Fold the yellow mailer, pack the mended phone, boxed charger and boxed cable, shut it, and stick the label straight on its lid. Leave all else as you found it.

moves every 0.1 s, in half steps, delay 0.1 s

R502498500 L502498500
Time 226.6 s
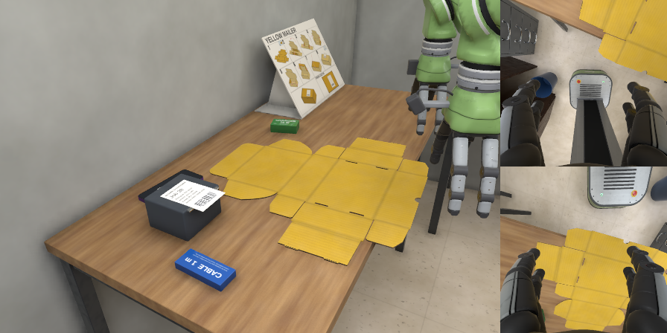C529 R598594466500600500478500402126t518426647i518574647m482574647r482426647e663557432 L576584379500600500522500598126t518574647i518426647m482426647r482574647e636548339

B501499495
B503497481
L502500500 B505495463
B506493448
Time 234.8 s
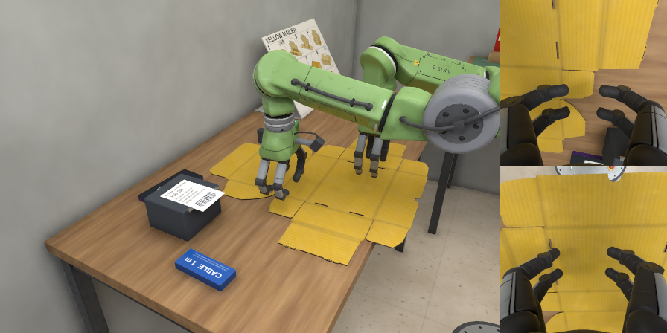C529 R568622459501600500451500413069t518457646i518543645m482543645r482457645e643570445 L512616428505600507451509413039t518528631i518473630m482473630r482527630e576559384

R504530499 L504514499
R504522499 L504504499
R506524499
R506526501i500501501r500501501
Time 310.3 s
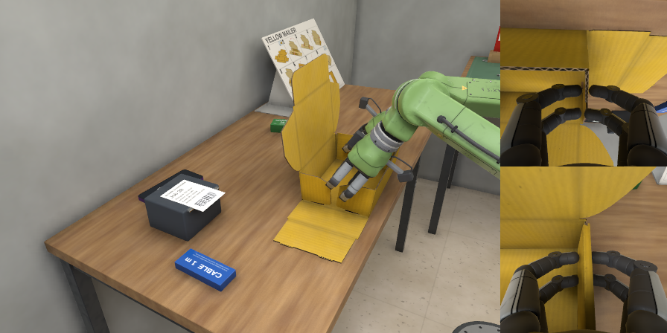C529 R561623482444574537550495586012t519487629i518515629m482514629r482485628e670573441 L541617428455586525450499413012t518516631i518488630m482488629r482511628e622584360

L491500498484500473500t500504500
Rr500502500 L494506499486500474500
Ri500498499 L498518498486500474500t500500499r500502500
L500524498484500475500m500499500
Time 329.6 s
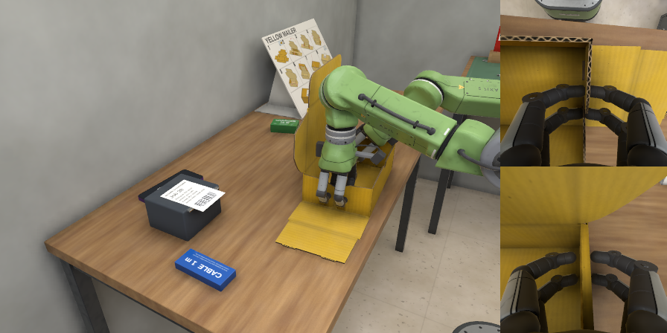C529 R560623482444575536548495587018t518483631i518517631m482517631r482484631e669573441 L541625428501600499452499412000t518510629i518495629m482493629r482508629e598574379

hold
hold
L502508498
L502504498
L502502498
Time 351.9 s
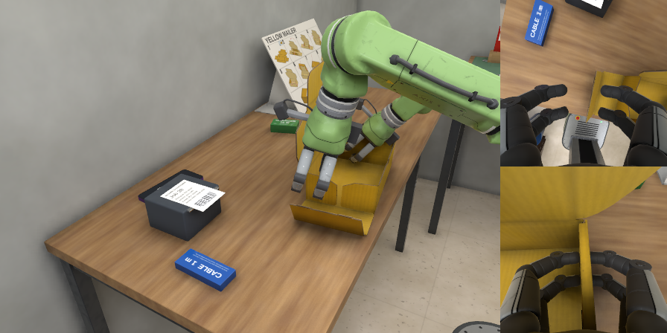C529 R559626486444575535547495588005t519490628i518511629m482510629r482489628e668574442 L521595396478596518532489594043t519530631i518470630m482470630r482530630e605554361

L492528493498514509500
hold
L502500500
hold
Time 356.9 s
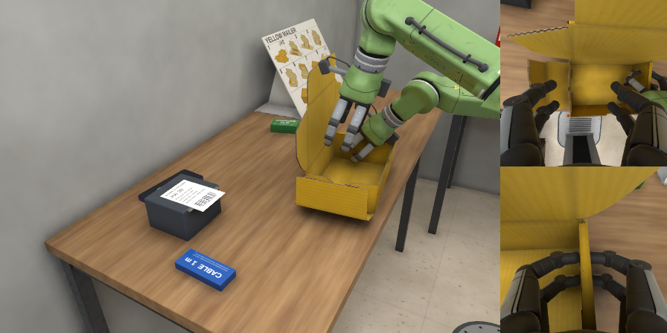C529 R560626486444575535547495588005t519490628i518511629m482510629r482489628e668574442 L545588436481596521545490588081t519548646i518451647m482453647r482548647e609552372

hold
Re509518496 L484502461506502499500e500514480
L465506420511504496500e502524463
Re509514496 L458522407516504490500e499534457
L462540416520506490500
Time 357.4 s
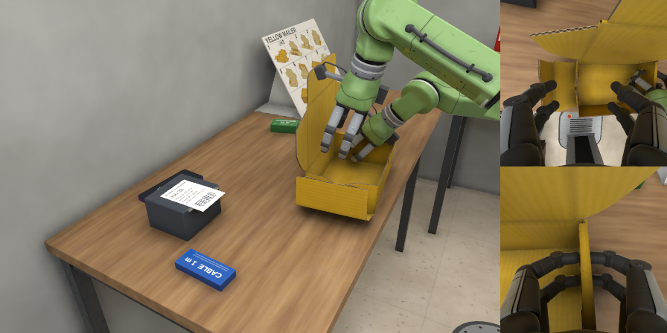C529 R560626486444575534547495588005t519490628i518511629m482510629r482489628e668576442 L541588428483595525547485587081t519548646i518452647m482452647r482548647e609555368

L472566436522508489500
L484580461522506489500
L495580485515504493500
L502578500507502496500
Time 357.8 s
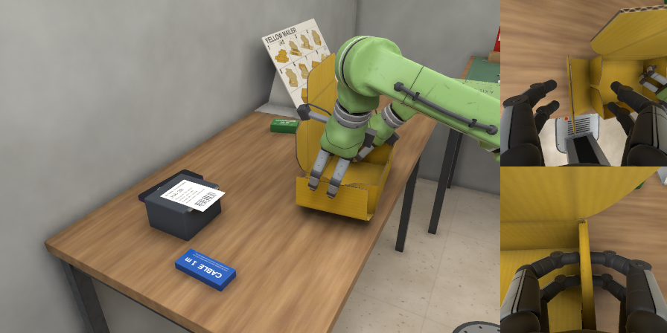C529 R559626486444575535547495588005t519490628i518511629m482510629r482489628e668576442 L535601414493591541549467581081t519548646i518452647m482452647r482548647e609562361

L508572511
L513562522502500500500
L516542527
L516524527
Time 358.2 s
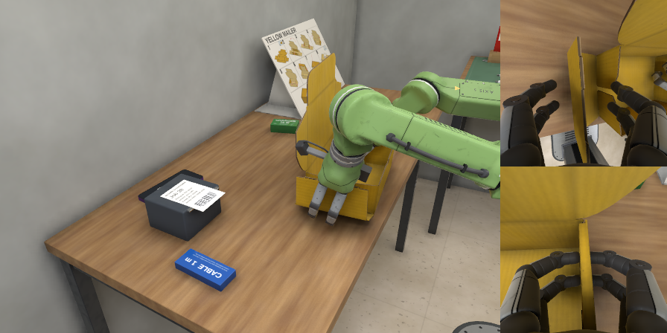C529 R559626486444575535547495588005t519490628i518511629m482510629r482489628e668576442 L536616416495589545549463579081t519548646i518452647m482452647r482548647e609575361

L515510523
L514502519
L512490520498498500500t500496501
L510478520495498503500
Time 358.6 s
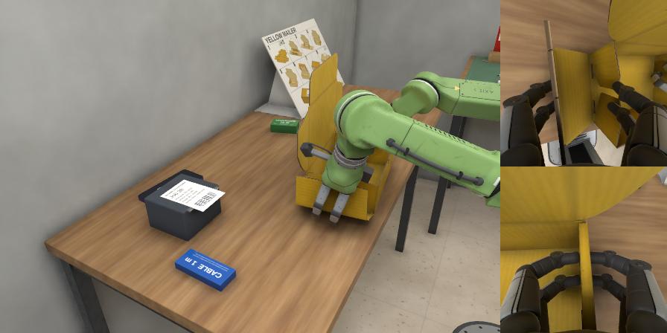C529 R559626486444575535547495588005t519490628i518511629m482510629r482489628e668576442 L539619422495589545549463579082t519550646i518451647m482452647r482548647e610579362

Rt499510492m500485492r500513492 L511472524493498504500t500499500i500501500
L514472530491498504500
L515474534487496505500t500501500i500502500
L516478536485496507500
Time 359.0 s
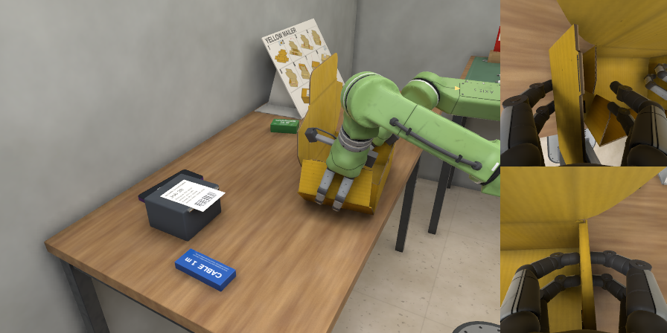C529 R559626486444575535547495588005t518490628i518511629m482510629r482489628e668576442 L541613427492591541549468581080t519547647i518451647m482452647r482548647e610577364

L515484534485496507500
L515490534483496508500i500503500
L514492530485496507500i500504500
L514494526489498506500
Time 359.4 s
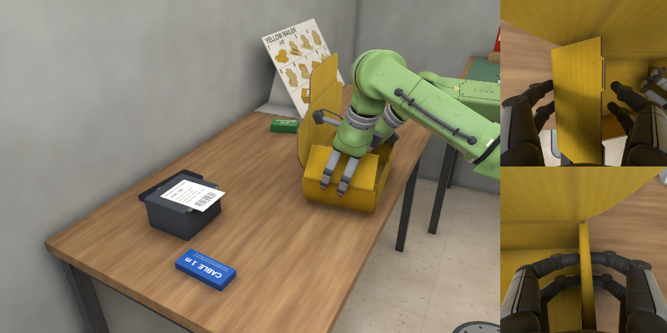C529 R559626486444575534547495588005t517489628i518511629m482510629r482489628e668576442 L544610434486595529547480586082t519548647i518450647m482452647r482548647e609575369

L507476515495498503500i500504500
L500444502
L492422483498500500500
L484416462496500501500i500499500
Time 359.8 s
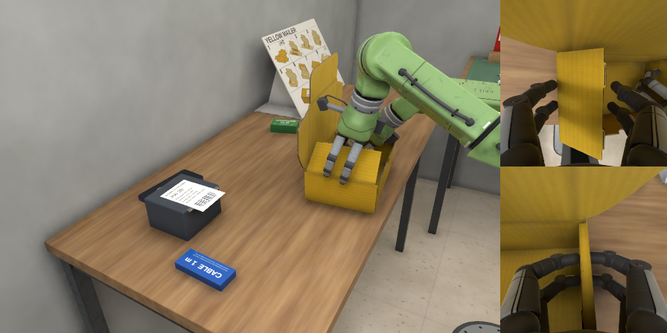C529 R559626486444575534547495588005t517489628i518510629m482510629r482489628e668576442 L545604437483595524546486588079t519548647i518453647m482451647r482548647e608573372

L482432461m500502500
L489464476m500501500
L496490491
L500498498498500500500
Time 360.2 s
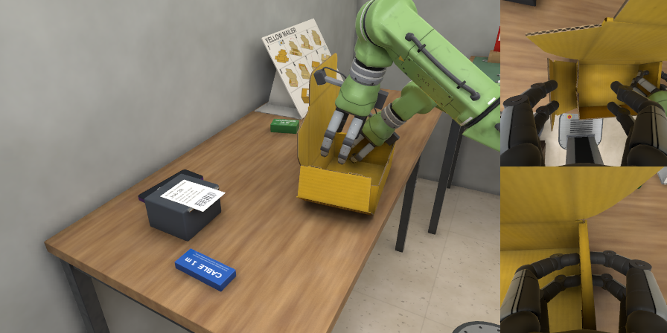C529 R559626486444575535547495588005t517489628i518510629m482510629r482489628e668576442 L542590430482596523546488588080t519548647i518453647m482452647r482548647e605567373

hold
hold
L470500472498496502500t500495498i500506497m500506498r500495498
L439500441495494505500t500490492i500511490m500511490r500489490
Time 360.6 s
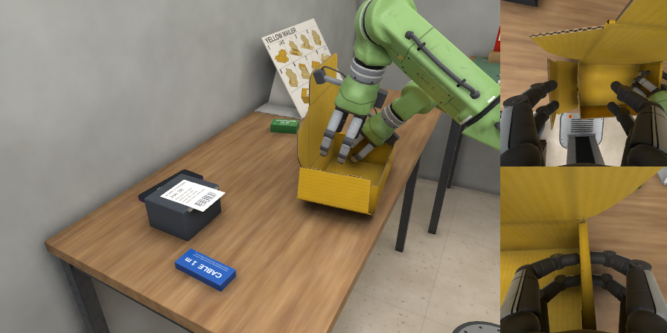C529 R559626486444575535547495588005t517489628i518510629m482510629r482489628e668576442 L542590430482596522546488588080t519548647i518453647m482452647r482548647e605567373

L436500419495494507500t500489489i500513486m500513487r500488487
L449504411497494507500t500489487i500511488m500512487r500488487
L458520407499494506500t500491495i500502501m500502501r500498501
Rt501511492i499484490m499485492r499513492 L461538412499494506500t500493500i500508501m500508501r500491501
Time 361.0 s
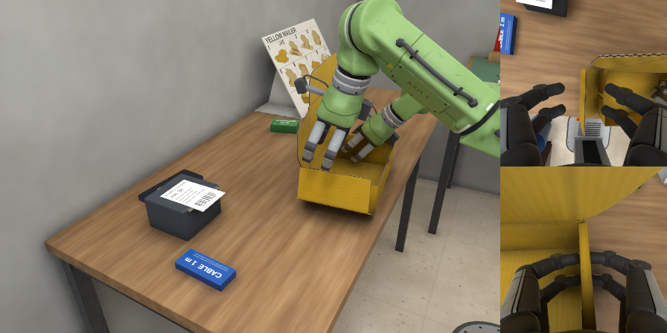C529 R559626486444575535547495588005t517489628i518510629m482510629r482489628e668576442 L529591414478596519542492590052t519535636i518467634m482467634r482534634e602567368

Ri499484490m499485492r499513492 L472562434501494504500t500504503i500502497m500502497r500498497
Ri499484490m499485491r499513492 L481578459501494504500t500503498i500501494m500501494r500499494
Ri499484490m499485492r499513492 L492582481501496506500t500500495i500498496m500498496r500502496
Rt500510493i499484490m499485492r499513492 L502578498503494505500t500493494i500504497m500504497r500496497
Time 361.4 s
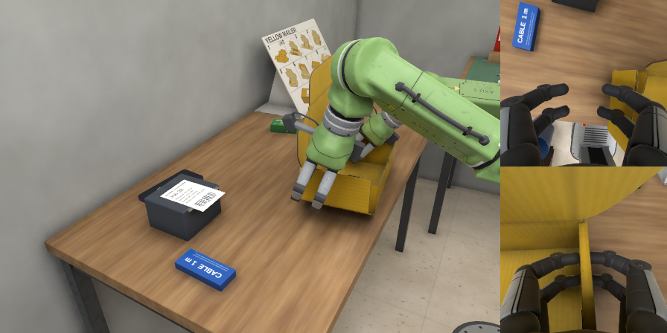C529 R559626486444575535547495588005t518490628i518511629m482510629r482489628e668576442 L522603399474595519539492592047t519534636i518471632m482471632r482529632e605573362

Ri499484490m499485492r499513492 L513566516502488512500t500489494i500512495m500512495r500488495
Ri499484490m499485492r499513492 L525546532504482518500t500501500i500500501m500501500r500500499
Ri499484490m499485491r499513492 L533514548516482517500t500503501i500496502m500496501r500504501
Ri499484490m499485491r499513492 L537486558526484515500r500507502
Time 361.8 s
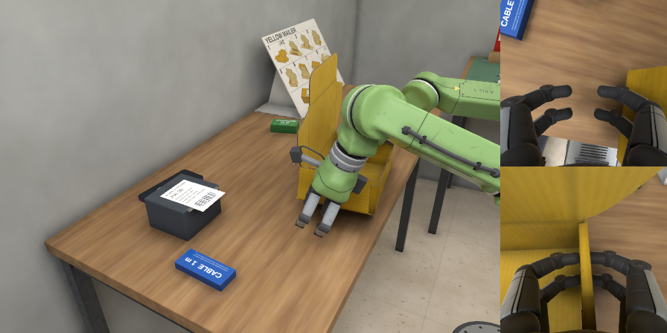C529 R559626486444575535547495588005t518490628i518511629m482510629r482489628e668576442 L524617402465592518531493595032t519525629i518477628m482477628r482523628e614579360

Ri499484490m498485491r499513492 L537474558528482517500m500496501r500505502
Ri499484490m498485491r498513492 L539476557528480517500i500498500r500505502
Ri498484490m498485491r498513492 L537484558528482515500
Ri498484490m498485491r498513492 L532490555525484511500r500504501
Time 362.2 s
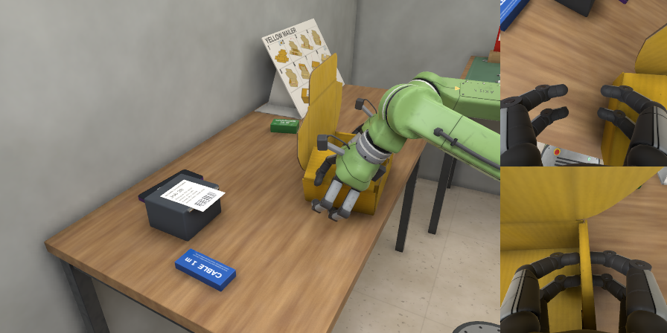C529 R560626486444575535547495588005t518490628i518511629m482510629r482489628e668576442 L531613414451582529520478595043t519530631i518471631m482470630r482529631e624582356

Ri498484490m498485491r498513492 L528494547511486512500
Ri498484490m498485491r498513492 L521494543495486513500
Ri498484490m498485491r498513492 L510494559491490508500
Ri498484490m498485491r498513492 L500498576494498501500r500512504
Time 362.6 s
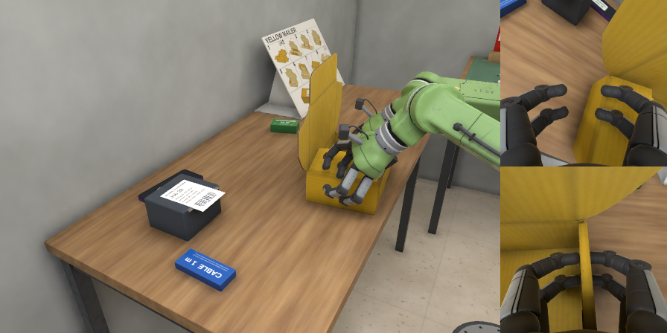C529 R560626486444575535547494588005t518490628i518511629m482510629r482489628e668576442 L536610424440574530511471595044t519530631i518470631m482470631r482522628e628583354

Rt500508495m500484489r500513491 L499510564492508502500r500522508
L504522540489516504500r500531511
L501528514485520507500r500519504
L501526504485520507500
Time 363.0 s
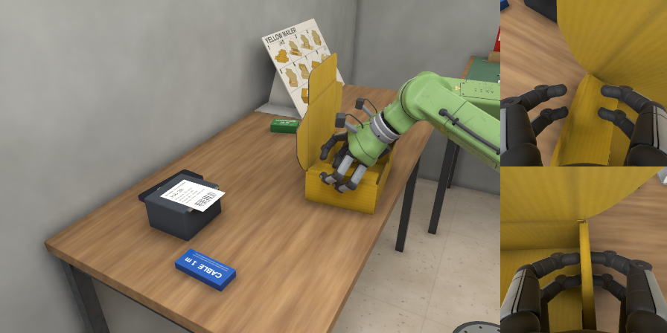C529 R560626486444575534547495588005t518490628i518511629m482511629r482490628e668576442 L536612435439574528516477596044t519530631i518470631m482470631r482533631e623582360

L498524502483514508500r500504501
L499522504481510508500r500498500
L497522505479508508500r500495500
L497522505479510508500r500492499
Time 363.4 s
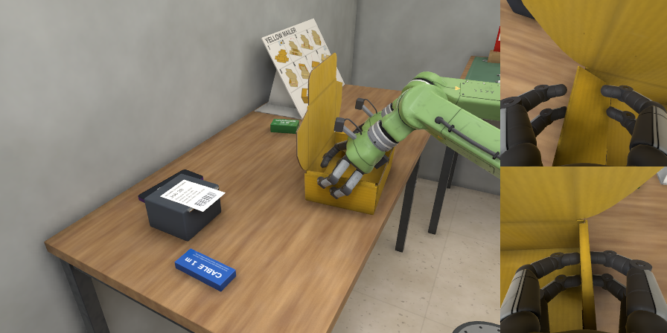C529 R560626486444575535547495588005t518490628i518511629m482511629r482490628e668576442 L536617436438574526528491595044t519530631i518470631m482470631r482542633e622583361

L496526503481518508500r500491499
L495526503485524505500r500491499
L494516501491516504500r500492499
L498506498496508503500r500493499
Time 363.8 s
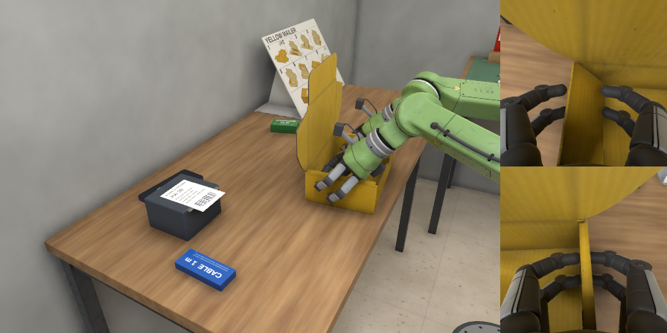C529 R560626486444575535547495588005t518490628i518511629m482511629r482490628e668576442 L535622437437574523540505591044t519530631i518470631m482470631r482534632e621583362

hold
Lr500495499
hold
hold
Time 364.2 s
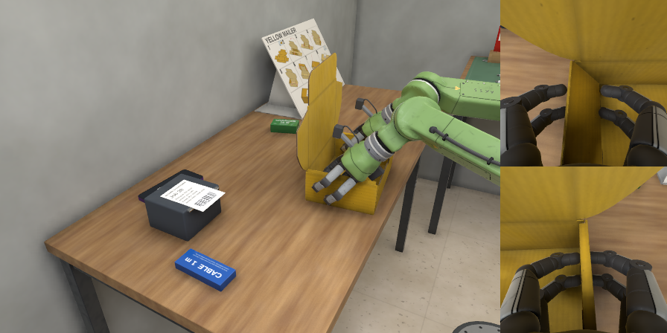C529 R560626486444575535547495588005t518490628i518511629m482511629r482490628e668576442 L535623437437574524543507590044t519530631i518470631m482470631r482531631e622583361

L496500501502502498500t500494500i500505500m500505500r500498499
L492500500504504497500r500499499
L491500498i500505500m500505500
L495502497t500498500i500505500m500505500
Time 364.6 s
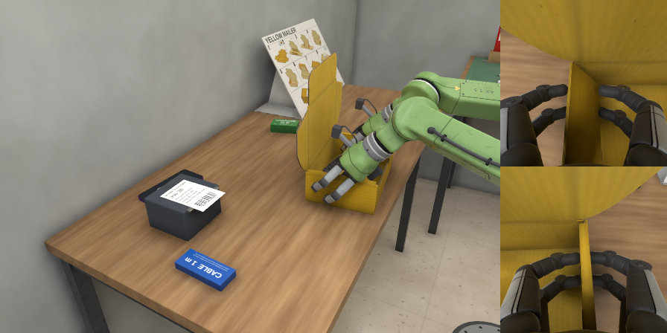C529 R560626486444575535547495588005t518490628i518511629m482511629r482490628e668576442 L534623437438574526544506589037t519526631i518473631m482473631r482530631e621583362

Lt500499500i500505500m500505500r500499500
L499502496t500498500i500505500m500505500
L499502496i500505500m500505500
L499504496t500498500i500505500m500505500
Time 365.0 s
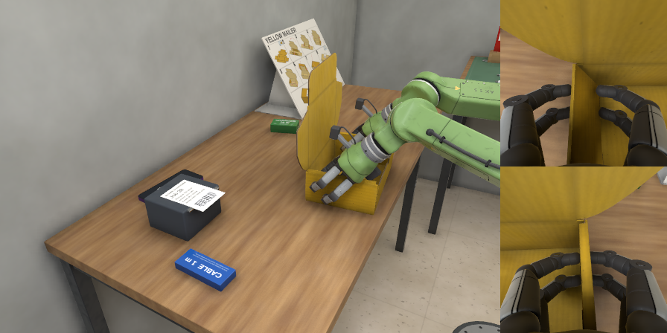C529 R560626486444575535547495588005t518490628i518511629m482511629r482490628e668576442 L534623437438574526545505589029t519523631i518478631m482479631r482531631e621583361

L499504496t500497500i500505500m500505500
L497502496i500505500m500505500
L497502496t500497500i500505500m500505500
Lt500497500i500499500m500505500r500499500
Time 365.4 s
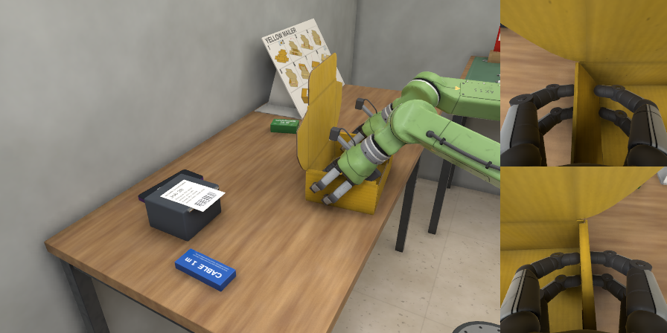C529 R560626486444575535547495588005t518490628i518511629m482511629r482490628e668576442 L533624436439574526545505589021t519520631i518484631m482484631r482531631e622583361

L499502496t500502500m500502500
L497504496t500495497i500510495m500509495r500489496
L497508496t500488493i500520488m500517488r500479491
L500510498t500483490i500525483m500523483r500472486
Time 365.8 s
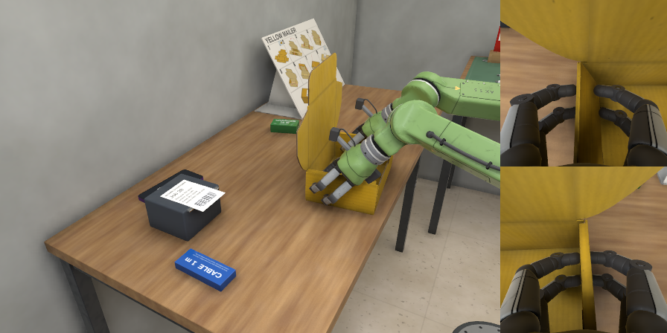C529 R560626486444575535547495588005t518490628i518511629m482511629r482490628e668576442 L533624436439574526545505589019t519520631i518485630m482488630r482530631e622583361

L500512498i500522485r500477488
L502514500t499488492r500483491
L504518501t499490493r500487493
L504520501i500519487m500519486r500489494
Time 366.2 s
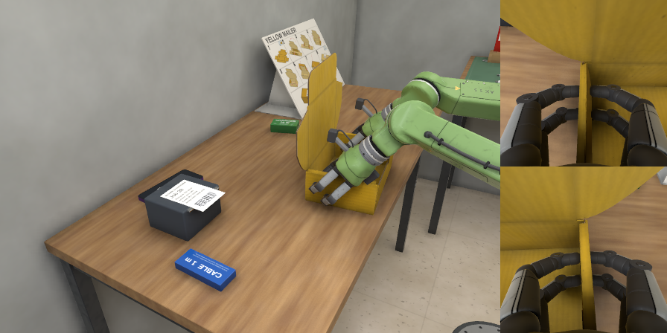C529 R560626486444575535547495588005t518490628i518511629m482511629r482490628e668576442 L532624435438575525543506590008t519514628i518491628m482492628r482518627e621583362

Lr500490495
Lm500518487r500488493
hold
hold
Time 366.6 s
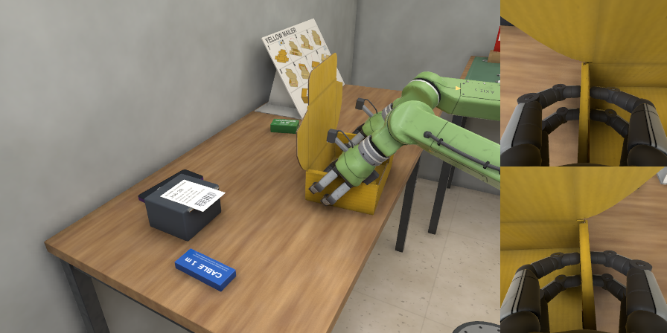C529 R560626486444575535547495588005t518490628i518511629m482511629r482490628e668576442 L532624435438575525543506590006t518514628i518492627m482493628r482516627e621583362

hold
L507530503502504502500t501492494i500516489m500516489r500491494
L507542503t501495496i500512493m500512492r500495497
L507548503t501497498i500510495m500509495r500499499
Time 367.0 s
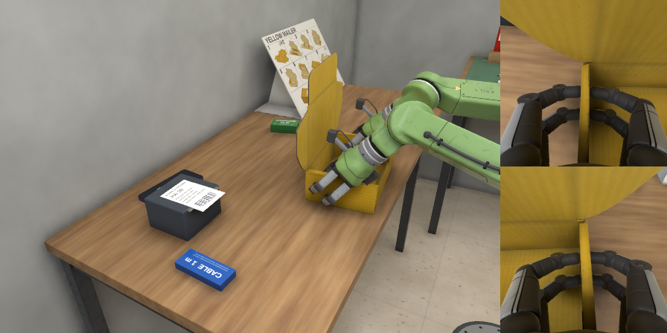C529 R560626486444575535547495588005t518490628i518511629m482511629r482490628e668576442 L532625435438575525543506590006t518513628i518492627m482493627r482515626e621583362

L506552501t500499499i500507496m500507496r500501500
L506552501t500501500i500506497m500506497r500503501
Li500505498m500505497r500504501
Li500505498r500504501
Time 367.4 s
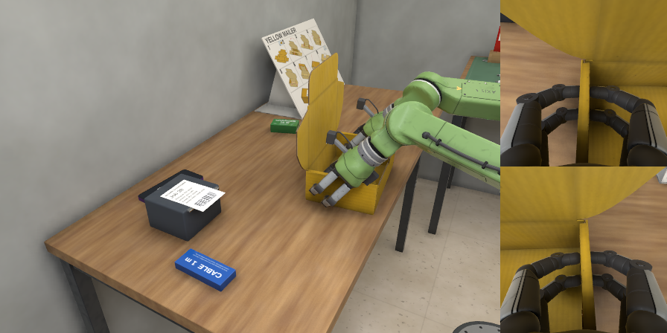C529 R561626486444575535548495588005t518490628i518511629m482511629r482490628e668576442 L533626435440576524543505590006t519513627i518491627m482492628r482515626e620583363

Lt500501501m500505498r500503501
Li500505499m500505498r500503501
Lt500501501i500505499m500504499
Lt500501500m500504498
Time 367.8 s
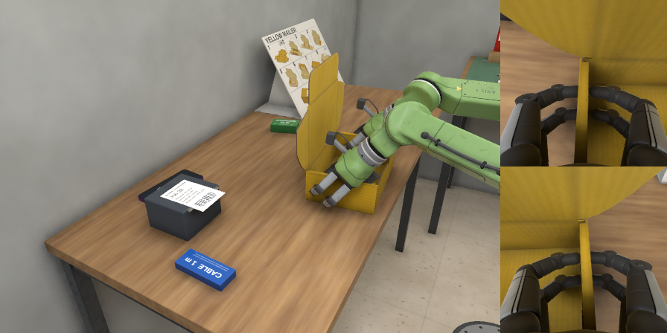C529 R561626486444575535548495588005t518490628i518511629m482511629r482490628e668576442 L533626436441577524544505590009t519514628i518490628m482491628r482519627e620583363

R493514497t500505497i500489494m500490494r500508495 L502536498t500501500i500504499m500503499
R490514502501494504500t500501499i500498499m500498499r500502499 L502520498t500505501i500497500m500497500r500502501
R486510503501492504500t500499500i500501500m500501500r500499500 L502506498t500509502i500489502m500488502r500505502
R486500503t500498500r500498500 L500494498t500510502i500485502m500485502r500505502
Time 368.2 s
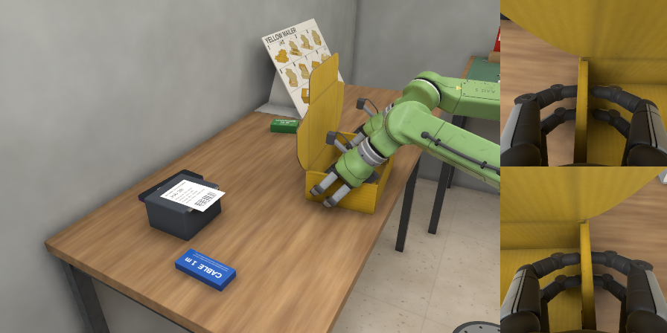C529 R560626486444575534547495588006t518490628i518512629m482511629r482490628e668576442 L533626435441577525544505590014t519518629i518488628m482488628r482521628e620583363

R495492503t500497500i500501500m500502500r500498500 L500488500i500487502m500487502r500504502
R498488500t500497500i500502500m500502500r500497500 L500486500t500503501
R500488498t500492501i500508501m500508501r500492501 L502486500i500497501
R502490498t500487503i500512501m500512501r500487502 L504488499
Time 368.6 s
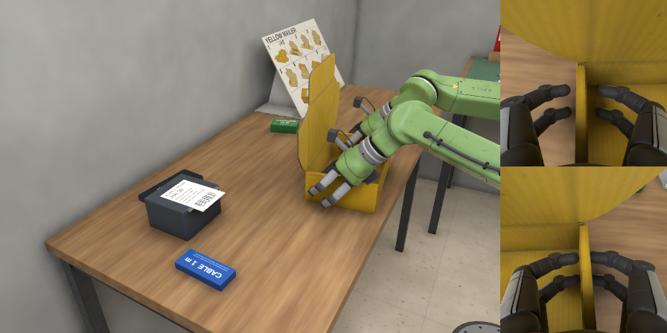C529 R558624487442575533545495589011t518487628i518514629m482514629r482487628e668576442 L533624435439575526544505589036t519526631i518474630m482475630r482526630e621583361

R504494499
R502498500 L500498500
hold
hold
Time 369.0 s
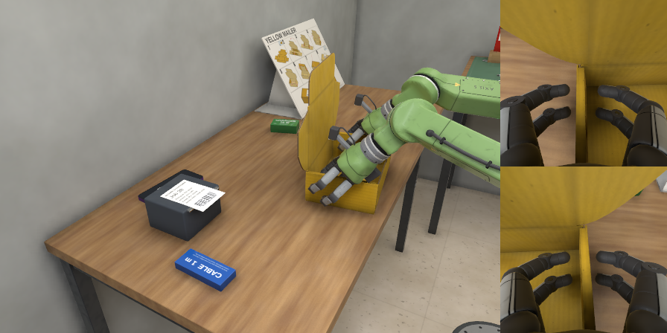C529 R558623487442574533545495589034t518474631i518525630m482525630r482475630e668576442 L533623436439574526545505589037t519526631i518474631m482474631r482526630e622583361

Rm500501500
hold
hold
R504498497i500501500 L504500499
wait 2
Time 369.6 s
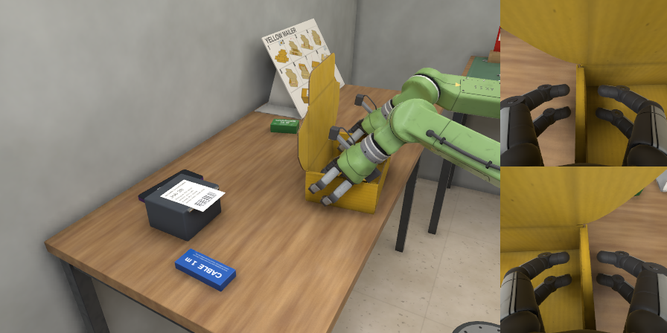C529 R559623486442574533545495589036t518474631i518526630m482526630r482475630e669576442 L533623436438574526545505589037t519526631i518474631m482474631r482526630e622583361

hold
R519456492500500498500 L516456488500500498500
R534416489496500493500 L530416479496500493500
R538410496487500478500 L529412471491498475500
R532430508478498462500 L517430466484496461500
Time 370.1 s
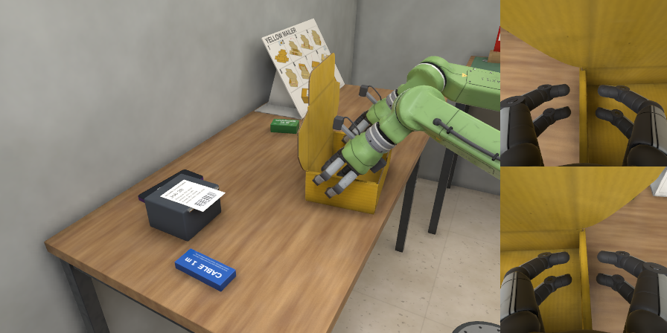C529 R562614485443576533545495589036t518474631i518526630m482526630r482474630e671574441 L536614434440576526545505589037t519526631i518474631m482474631r482526630e623582360

R524450517474498454500 L505450466480496451500
R520464526472500453500 L495464466479496447500
R525470540471500451500 L489470455479496447500
R532468555474500454500 L481470439481498451500
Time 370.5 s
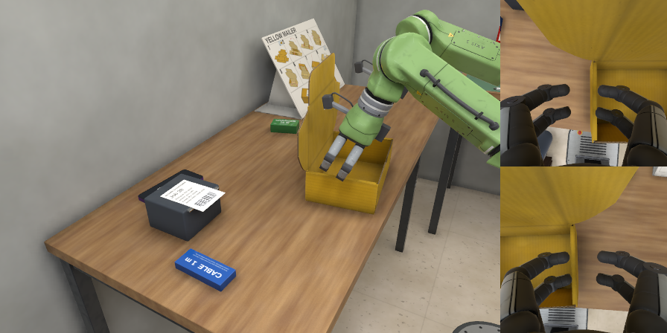C529 R569604488469593517543498590036t518474631i518526630m482526630r482474630e657564448 L539603426468594513544502590037t519526631i518474631m482474631r482526630e612573369

R542470573484500471500 L471472418489498468500
R546478584491504486500 L458480407495498487500
R542488565495522495500 L438488411503500505500e480488474
R534494538498542498500 L416492424510500518500
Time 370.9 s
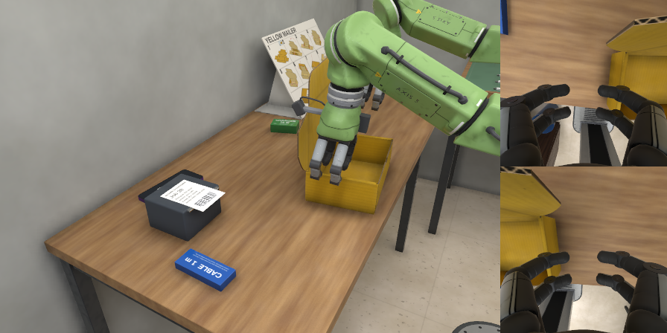C529 R577599503491600504543500590036t518474631i518526630m482526630r482474630e646552459 L533599410491599505542499591037t519526631i518474631m482474631r482526630e601563369

R529498521498550500500 L406498432513500524500
R526498519496552503500 L409498437514500526500
R526498519496552503500 L445498461510500518500
R528496519496552501500 L483498485
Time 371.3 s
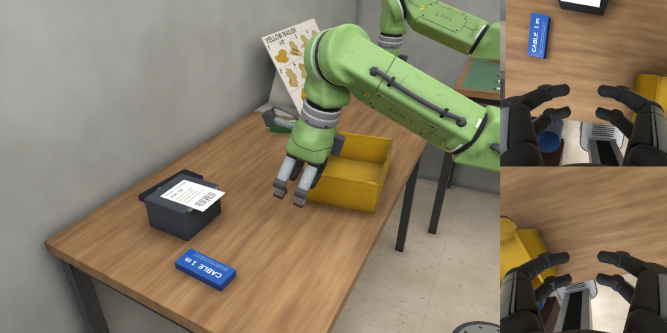C529 R584598510492600504571503570036t518474631i518526630m482526630r482474630e649553461 L513598394477596514543497590037t519526631i518474631m482474631r482526630e597565363

R531496520498550500500
R531498520498548500500
R519500510498530500500
hold
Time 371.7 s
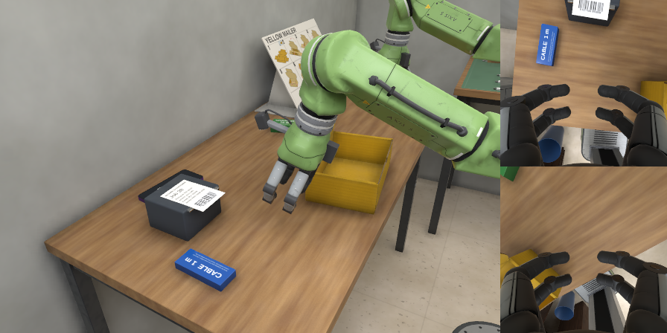C529 R590597514492600505592505538036t518474631i518526630m482526630r482474630e651555462 L511597393473595516543497590037t519526631i518474631m482474631r482526630e597566362

hold
hold
R502498500
L502498500
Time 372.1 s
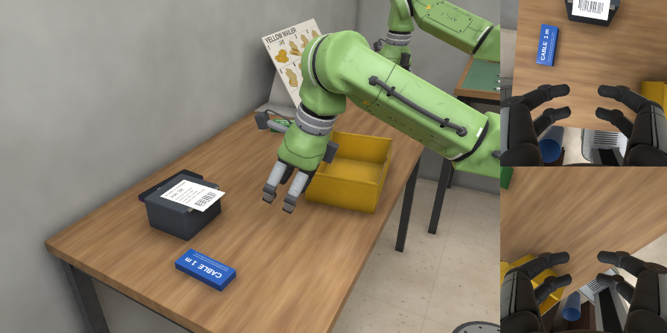C529 R590598514493600505594505534036t518474631i518526630m482526630r482474630e651555462 L511598393473595515543497590037t519526631i518474631m482474631r482526630e597566362

hold
R502498500
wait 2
R502498500 Lt500502502i500499502m500498502r500502502
Lt500511510i500489510m500488511r500512511
Lt500526516i500471516m500471517r500529517
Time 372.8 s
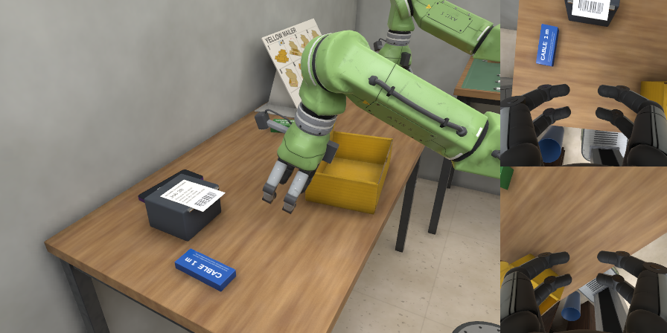C529 R590597515493600505594505534036t518474631i518526630m482526630r482474630e651555462 L511598393473595515543497590037t519527631i518473631m482474631r482526631e596566362

Lt500540513i500464514m500464514r500536514
Li500469506m500469506r500531506
Lt500520500i500479500m500479500r500521500
Lt500509499
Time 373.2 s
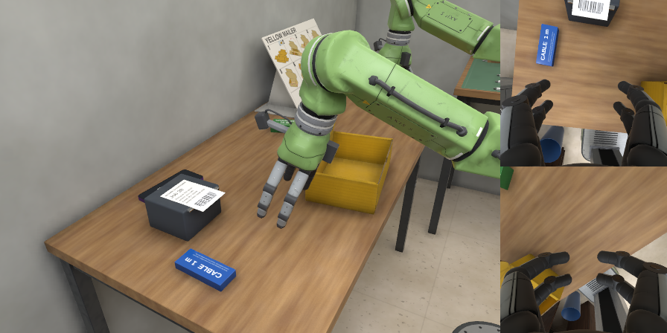C529 R590597515493600505594505534036t518474631i518526630m482526630r482474630e651555462 L511598393473595515543497590112t519565648i518437648m482437648r482563648e596566362

Lr500505499
Lm500499499
Rt500498502i500502503m500502503r500498503
Rt500488510i500512511m500512511r500488511
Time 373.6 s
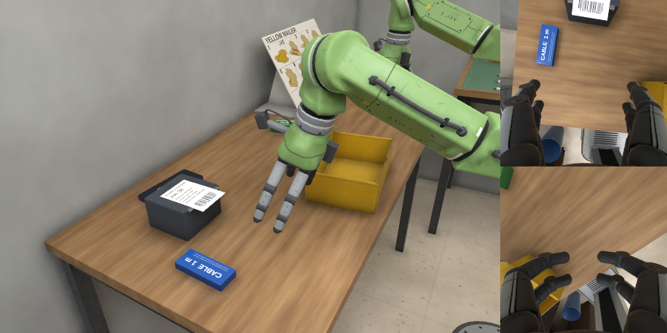C529 R590597515493600505594505534036t518474631i518526630m482526630r482474630e651555462 L511598393473595515543497590126t519574647i518426647m482426647r482574647e596566362

Rt500476515i500529517m500529517r500471517
Rt500462513i500536513m500536513r500464513
Rt500464506i500531506m500531506r500469506
Ri500521500m500521500r500478500
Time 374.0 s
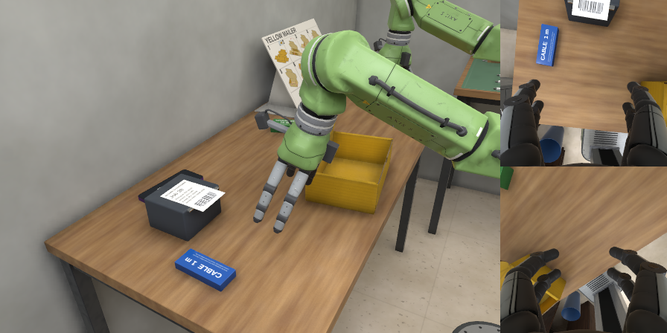C529 R590597515493600505594505534088t518449646i518553647m482553647r482448647e651555462 L511598393473595515543497590126t519574647i518426647m482426646r482574647e596566362

Rm500511499
hold
hold
B502500500
